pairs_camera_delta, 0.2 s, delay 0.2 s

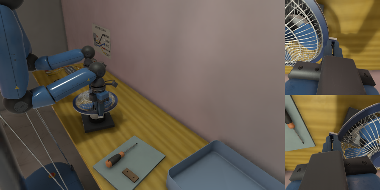R -214 82 940, -5 86 50, -75 -37 56, 8. L -317 -46 1154, -5 87 49, -36 -48 80, 8. Base. Camera 718, 5 -87 -50

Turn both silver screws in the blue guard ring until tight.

R: position x=+0 y=-2 z=-1 rotation rx=+0.0 ry=-0.1 rz=+0.0 grip=+8 | L: position x=+0 y=+0 z=+0 rotation rx=+0.0 ry=+0.0 rz=-0.1 grip=+8 | base forward=+0 left=+0 turn_left=+0.0
